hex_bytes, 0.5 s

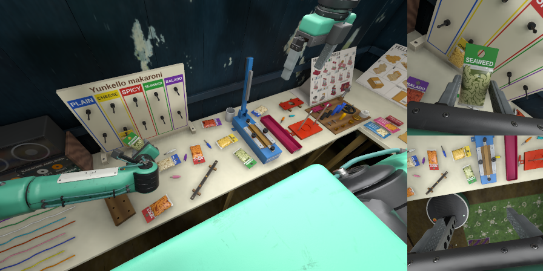R 267 227 415, 0 100 0, 90 0 44, 110. L -244 545 382, -39 43 81, 70 -43 57, 50. Base. Camera 747, 1 78 63, 100 -1 0

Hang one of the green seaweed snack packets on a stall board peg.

800800800800800800000811BCB9426F4ACDB488CB800800800
